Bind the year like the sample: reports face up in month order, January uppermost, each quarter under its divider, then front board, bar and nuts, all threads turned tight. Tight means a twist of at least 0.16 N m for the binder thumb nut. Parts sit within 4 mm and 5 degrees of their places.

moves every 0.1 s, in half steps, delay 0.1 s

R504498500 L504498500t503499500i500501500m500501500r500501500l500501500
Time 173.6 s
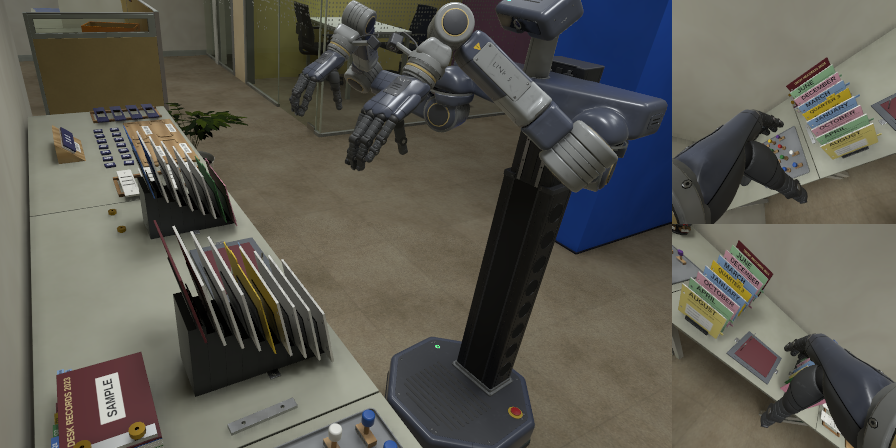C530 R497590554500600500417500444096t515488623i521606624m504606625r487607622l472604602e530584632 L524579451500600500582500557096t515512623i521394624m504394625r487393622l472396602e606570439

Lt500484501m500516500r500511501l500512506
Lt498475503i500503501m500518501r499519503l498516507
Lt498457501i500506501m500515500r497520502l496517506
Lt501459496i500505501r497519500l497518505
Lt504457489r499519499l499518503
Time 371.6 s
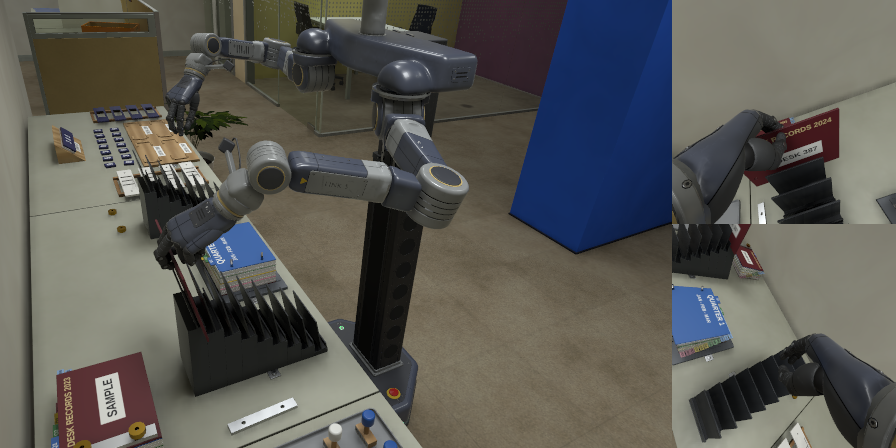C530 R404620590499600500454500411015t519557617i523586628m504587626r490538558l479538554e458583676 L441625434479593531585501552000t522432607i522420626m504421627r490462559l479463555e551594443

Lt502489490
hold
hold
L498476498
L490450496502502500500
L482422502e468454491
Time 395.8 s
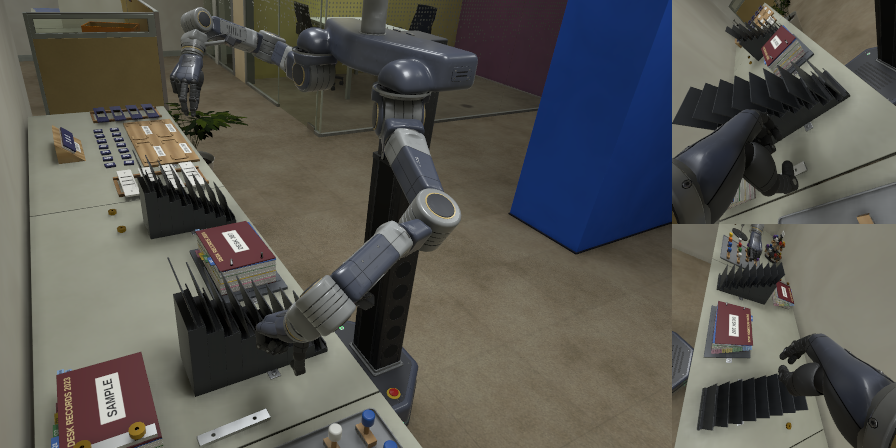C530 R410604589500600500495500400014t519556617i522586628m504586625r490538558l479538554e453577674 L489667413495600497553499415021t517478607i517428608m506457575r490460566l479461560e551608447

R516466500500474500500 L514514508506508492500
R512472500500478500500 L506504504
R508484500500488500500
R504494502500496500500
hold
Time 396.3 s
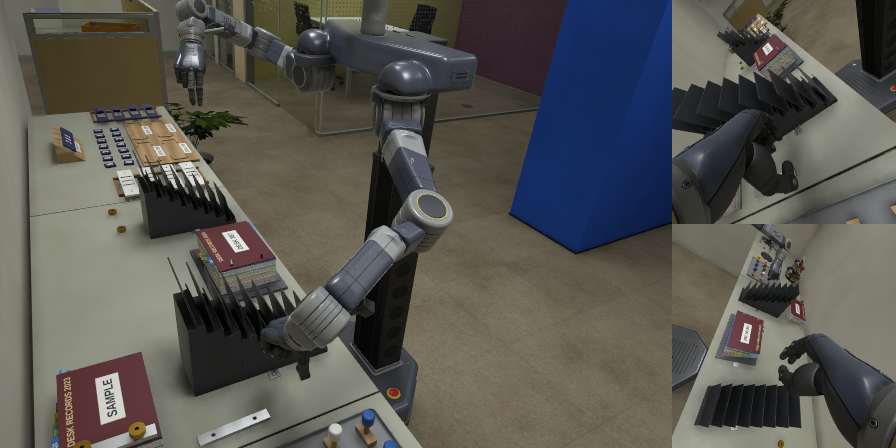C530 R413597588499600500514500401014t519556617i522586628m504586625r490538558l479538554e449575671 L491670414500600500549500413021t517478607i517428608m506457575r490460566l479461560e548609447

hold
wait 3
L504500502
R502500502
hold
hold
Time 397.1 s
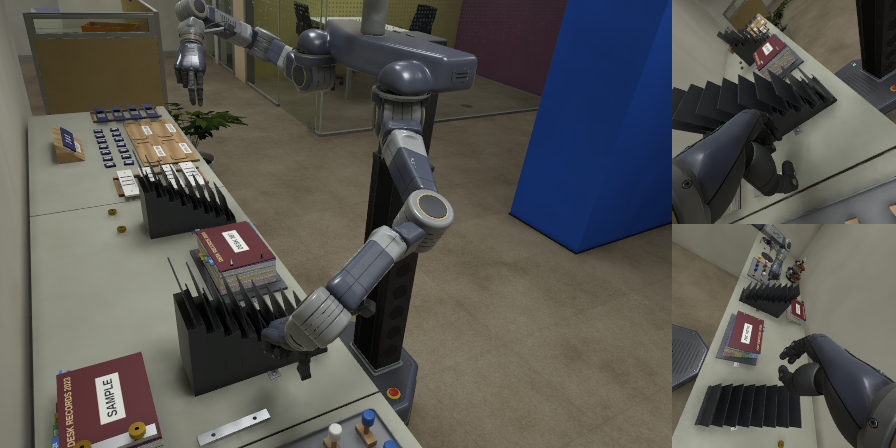C530 R413597589500600500514500401014t519556617i522586628m504586625r490538558l479538554e449575671 L491670414500600500549500413021t517478607i517428608m506457575r490460566l479461560e548609447

B502500500
B509500500
B522500500
B534500500
B542500500
B545500500
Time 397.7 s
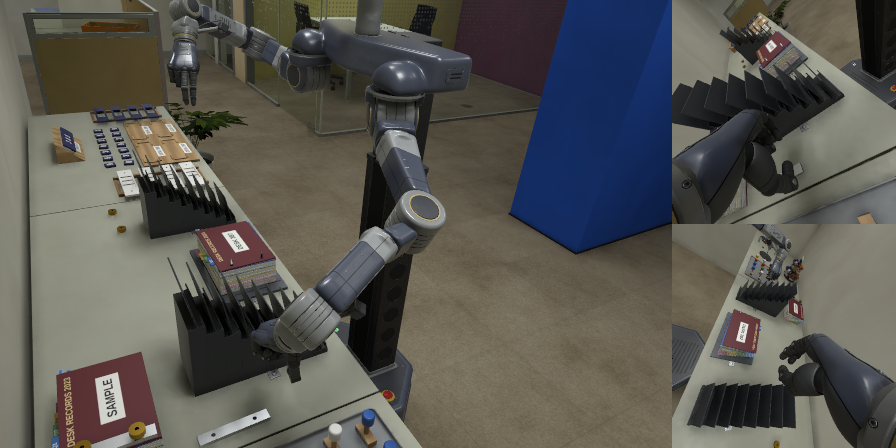C530 R407597585499600500514500401014t519556617i522586628m504586625r490538558l479538554e441575667 L485670411500600500549500413021t517478607i517428608m506457575r490460566l479461560e540609443

B544500500
B536500500
R510496506500500500500 B524500500
B511500500
hold
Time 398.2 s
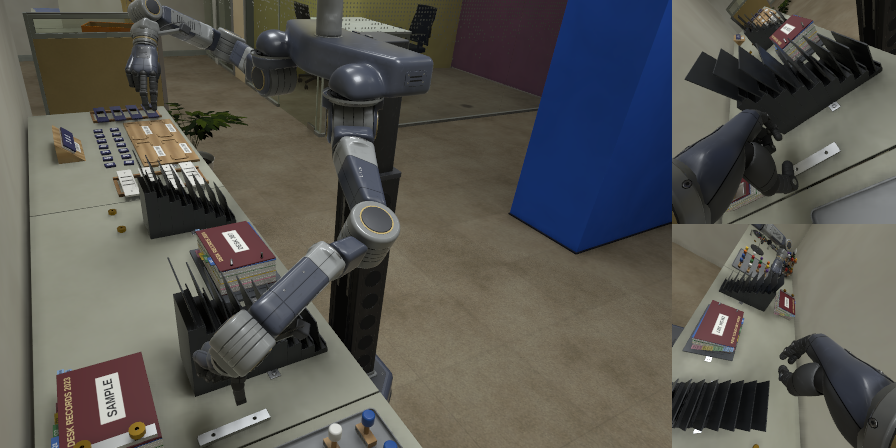C530 R386598574500600500514500401014t519556617i522586628m504586625r490538558l479538554e423575657 L464671400501600501549500413021t517478607i517428608m506457575r490460566l479461560e522609433

hold
hold
hold
hold
hold
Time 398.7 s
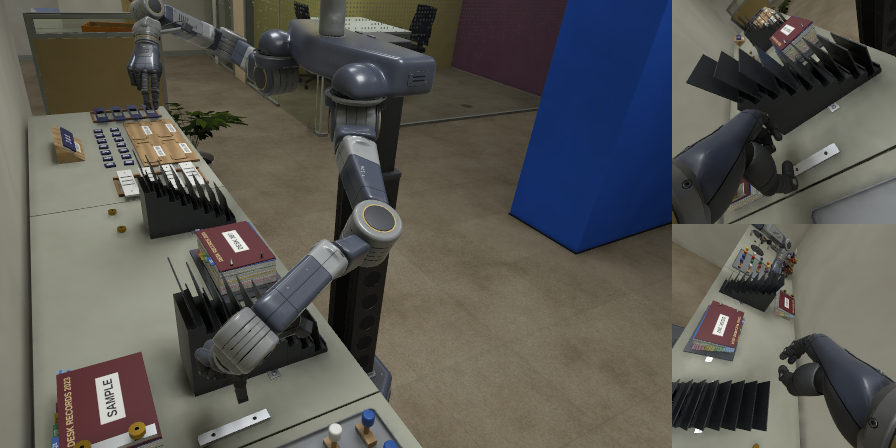C530 R387597575500600500514500401014t519556617i522586628m504586625r490538558l479538554e423575656 L465670400500600500549500413021t517478607i517428608m506457575r490460566l479461560e522609433

hold
hold
hold
hold
R500508500e496506498 L500506500e496506500
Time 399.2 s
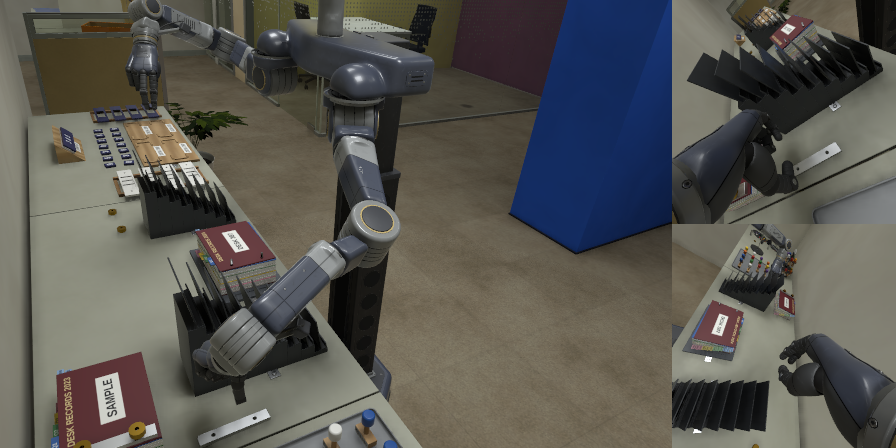C530 R387597574500600500514500401014t519556617i522586628m504586625r490538558l479538554e422575656 L465670400500600500549500413021t517478607i517428608m506457575r490460566l479461560e522609433

R500522500e498522498 L500520500e496520500
R502536502e498536498 L502536502e498536500
R502546502e498546500 L502546502e496544500
R502550502e498548500 L502550502e494546500
R502544502e498544500 L500544502e496542500
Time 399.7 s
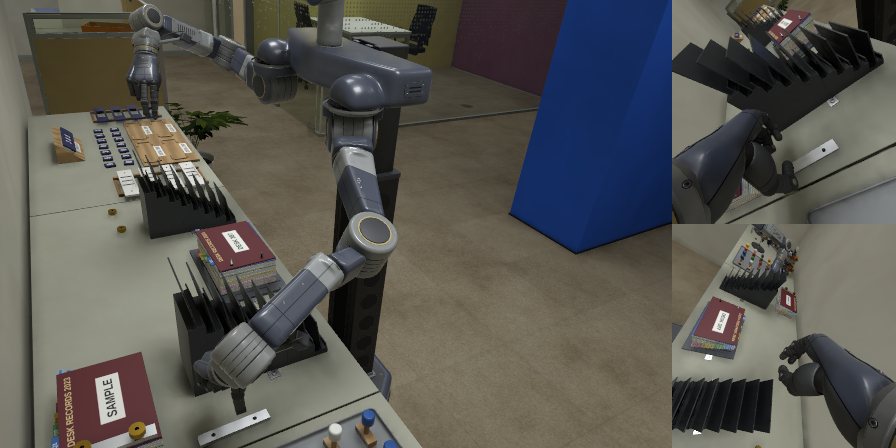C530 R386605574500600500514500401014t519556617i522586628m504586625r490538558l479538554e422583656 L465678400500600500549500413021t517478607i517428608m506457575r490460566l479461560e521616433

R502540502e498542498 L500540502e498540500
R502538502e498540498 L502538500e498540500
R502534502e498536498 L502532500e500540500
R502520502e498524498 L502518502e502528498
L502504502
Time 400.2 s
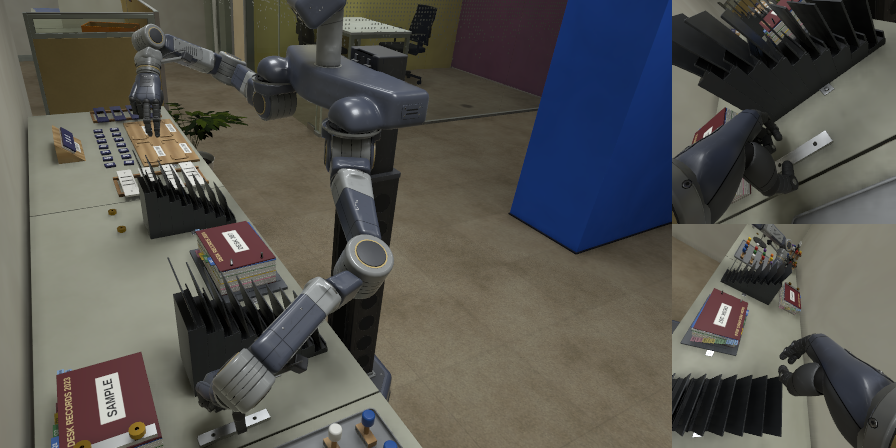C530 R386617574500600500514500401014t519556617i522586628m504586625r490538558l479538554e423594656 L465690400500600500549500413021t517478607i517428608m506457575r490460566l479461560e521627433

hold
hold
hold
hold
L500516502
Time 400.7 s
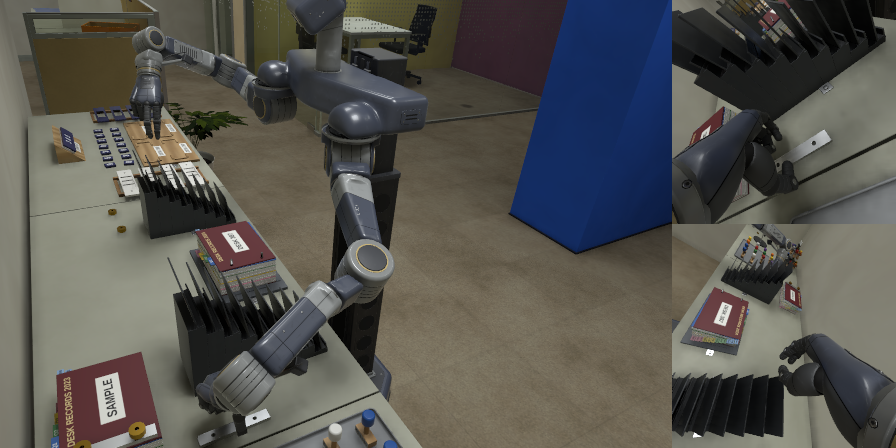C530 R386618574500600500514500401014t519556617i522586628m504586625r490538558l479538554e422595656 L465690400500600500549500413021t517478607i517428608m506457575r490460566l479461560e521629433

L500532504
L500536504
L500532502
L502526502
L502518502
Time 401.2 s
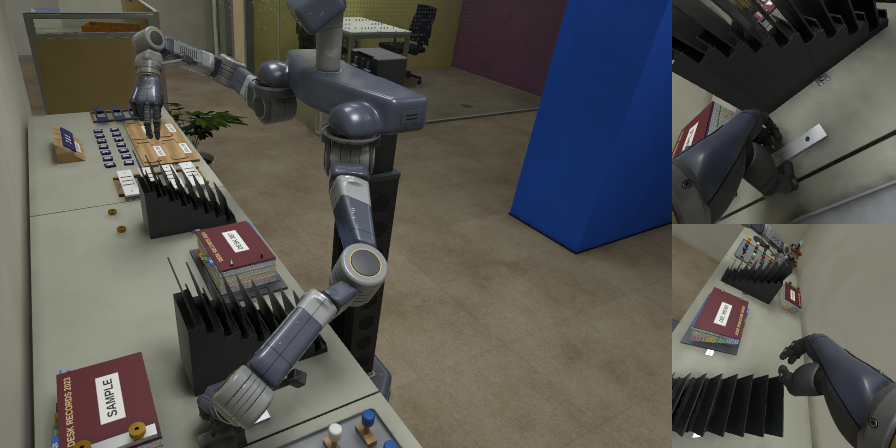C530 R386618574500600500514500401014t519556617i522586628m504586625r490538558l479538554e422595656 L464698401500600500549500413021t517478607i517428608m506457575r490460566l479461560e519632434

L502510502
hold
hold
Lt501496500i501504500
Lt501495500i501505500
hold
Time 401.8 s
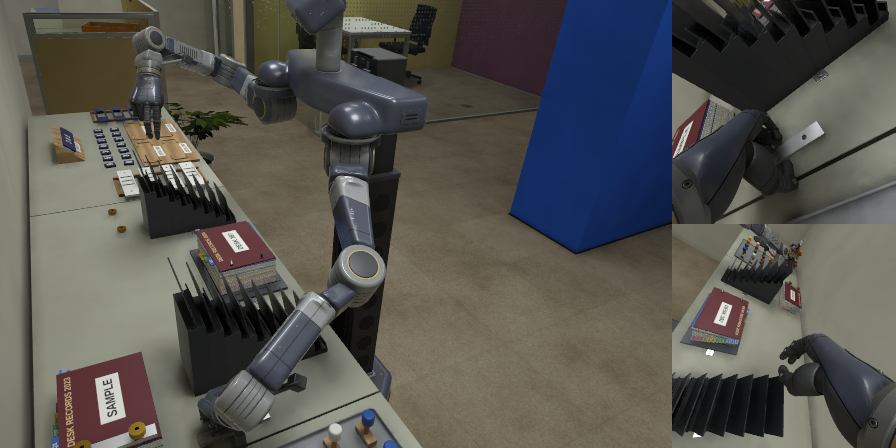C530 R386618574500600500514500401014t519556617i522586628m504586625r490538558l479538554e422595656 L465700401500600500549500413018t517476607i517430607m506457575r490460566l479461560e518633434

Li500505500
Lt500499500i500505501
Lt500498500
Lt500497500i501505500
Lt500496500i501505500
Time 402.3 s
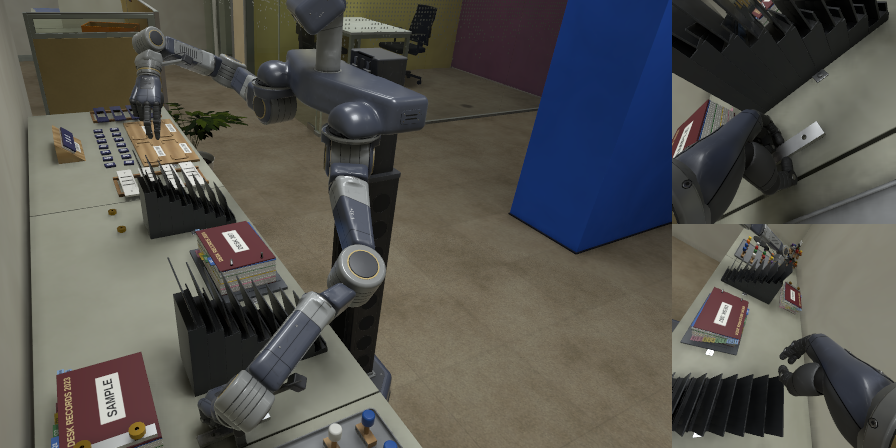C530 R386618574500600500514500401014t519556617i522586628m504586625r490538558l479538554e422595656 L465700401500600500549500413011t517472607i518437608m506457575r490460566l479461560e518633434

R502498500 Lt500500499i500502499
L502502500t500498498i500503498m500500498r500500498l500499498
Lt500496497i500504497m500500497r500500497l501500497
Lm500500497l501500497
L500502502t500496498i501505498m500500497r500500497l501500497
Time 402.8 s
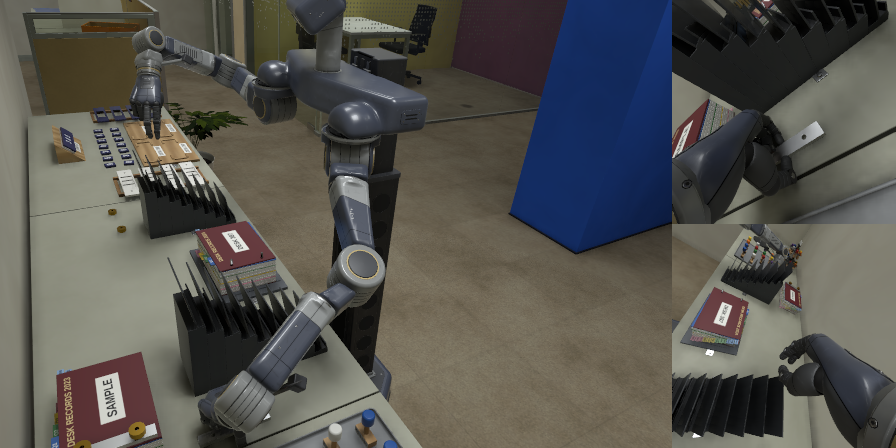C530 R386617574500600500514500401014t519556617i522586628m504586625r490538558l479538554e422595656 L465700400500600500549500413009t518471606i518438607m506457572r490460564l479461558e518633434

Lm500500497r500500497
Lm500500497l500500497
Lm500500497r500500497
hold
L502504502m500500497r500499497l500499498
hold
Lm500500497r499499498
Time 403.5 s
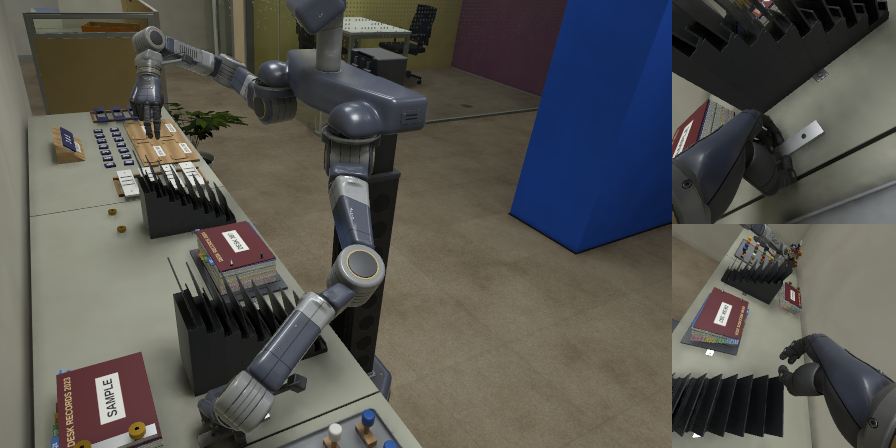C530 R386617574500600500514500401014t519556617i522586628m504586625r490538558l479538554e422595656 L465700401500600500549500413008t518470606i518437607m506457567r491460559l479461554e518633434

hold
Lm500499498r499499499l500499499
hold
L502498500
L502490502m500499499r500499499l500499499
L500478502
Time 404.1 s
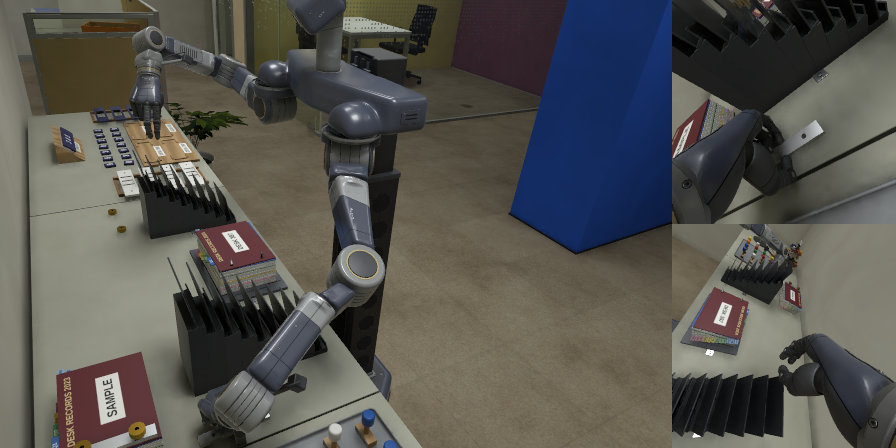C530 R386618574500600500514500401014t519556617i522586628m504586625r490538558l479538554e422595656 L465700400500600500549500413009t518470606i518437608m506456563r490458557l478459551e518633434

L502456502
L502434502
L502412502
R502500502 L502398502e518460486
L500394502e514454486
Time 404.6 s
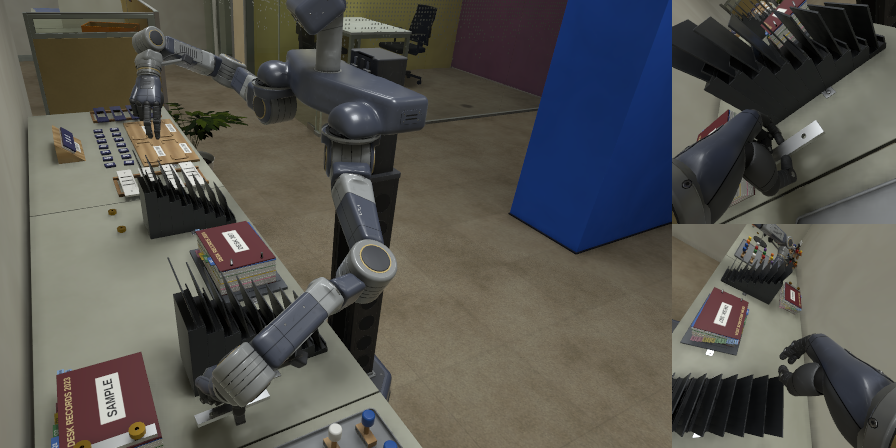C530 R386617574500600500514500401014t519556617i522586628m504586625r490538558l479538554e422595656 L465683401500600500549500413009t518470606i518437608m506455562r490458556l478458551e522629433

L500392502e506454486
L500392502e502454488
L502392502e500450488
L502392502e496448490
L502392502e492440490
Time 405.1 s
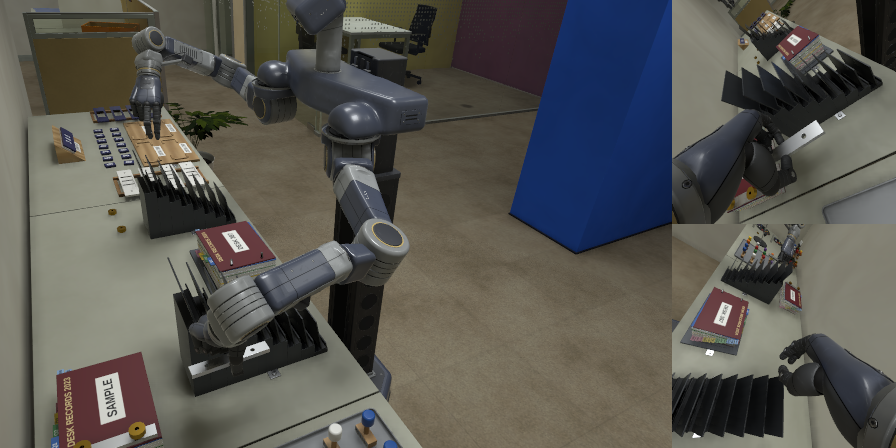C530 R386618574500600500514500401014t519556617i522586628m504586625r490538558l479538554e422595656 L465654401500600500549500413009t518470606i518437608m506455562r490458556l478458551e526616429

L500392502e492424492
Re498502498 L500394508e498416496
L499404532e514426504
L497424558e530450508
L497466582e542486509
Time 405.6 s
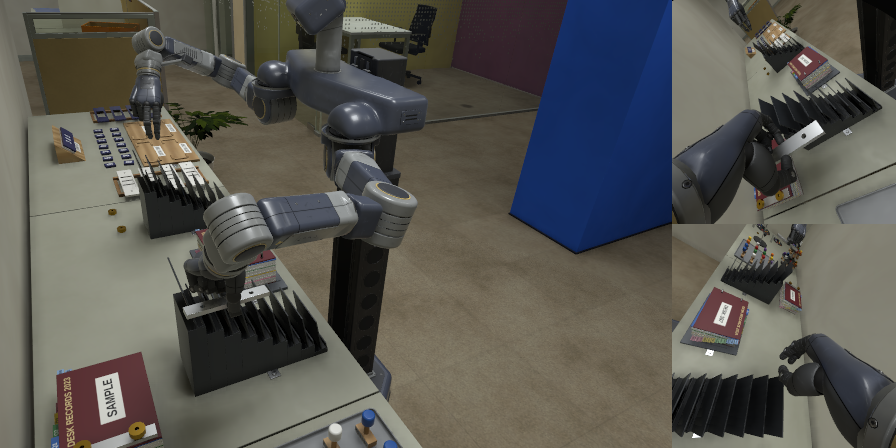C530 R386618574500600500514500401014t519556617i522586628m504586625r490538558l479538554e422595656 L464626405500600500549500413009t518470606i518437608m506455562r490458556l478458551e527596428

L494504598e548514509
L494526604e544530509
L492532604502502502500e536532509
L492536602e530530508
L492536604e522526506
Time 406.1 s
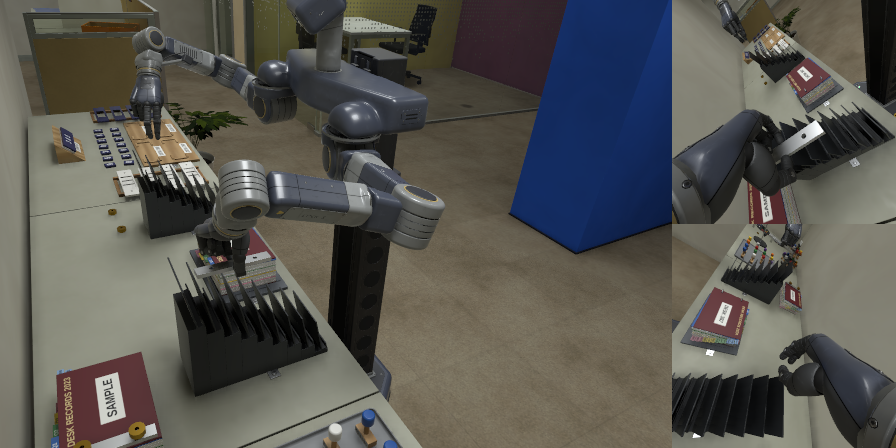C530 R386618574500600500514500401014t519556617i522586628m504586625r490538558l479538554e422595656 L462629432500600500548500412009t518470606i518437608m506455562r490458556l478458551e539598431

L492536604e520522506
L492536602e508534504
L492536602
L492534602
L494534602500502500500
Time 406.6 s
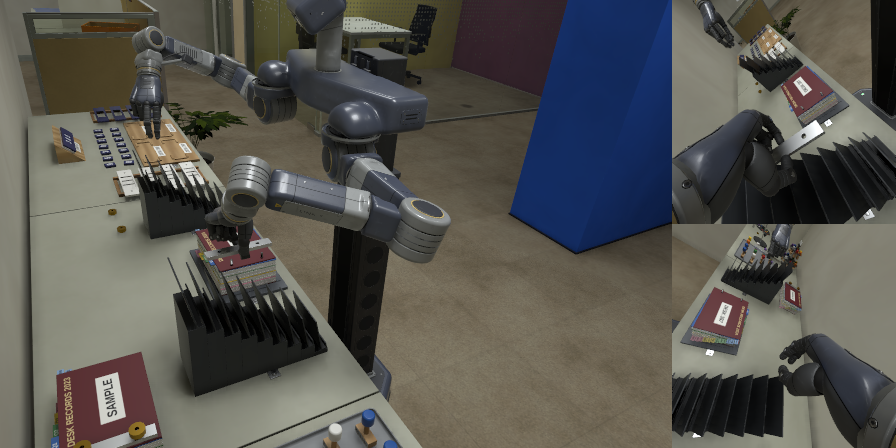C530 R386617574500600500514500401014t519556617i522586628m504586625r490538558l479538554e422595656 L460639460500600500548500412009t518470606i518437608m506455562r490458556l478458551e543606433

L492534602e482510492
L492534602e476504490
L494534602e462504489
L494536600e452504487
L494540596e442506487
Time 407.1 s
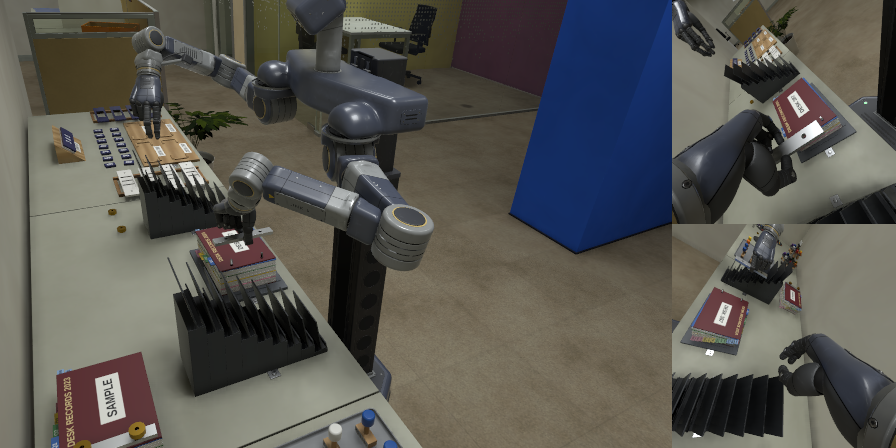C530 R386617574500600500514500401014t519556617i522586628m504586625r490538558l479538554e422595656 L457649488501600499547499412009t518470606i518437608m506455562r490458556l478458551e536609431

L495548584e440512489
L495554570502502502500e444516493
L497556544e460518499
L500548520e480522504
L502528506
